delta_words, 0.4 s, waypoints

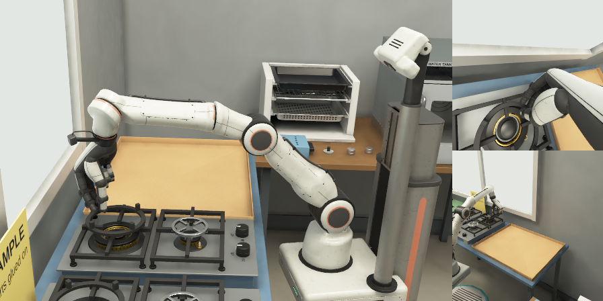R -328 748 1397, 25 93 -26, -66 36 66, 6, tips 21 51 176, 34 78 178, 8 79 177, -14 61 80, -32 60 72. Base. Camera 1676, 1 38 93, 100 -3 0

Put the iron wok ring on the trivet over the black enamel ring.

R right 1 down 6 away 1 cw 1 tipright 1 close 6t503529489i497486494m499486494r500500500l501500500 B500500500
